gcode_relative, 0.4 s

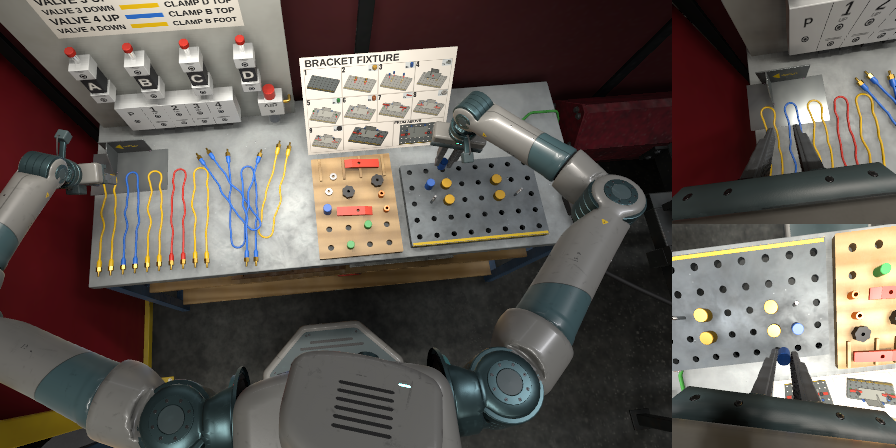R 641 -355 88, -1 1 -100, 25 97 0, 23. L 657 580 108, 31 0 -95, 1 -100 0, 34. Base. Camera 146 15 1199, 29 -4 -96, -9 -100 2

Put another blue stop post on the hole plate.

T1 G91 G1 X3.3 Y-6.2 Z-15.0 A0.0 B0.0 C0.0 S0.2
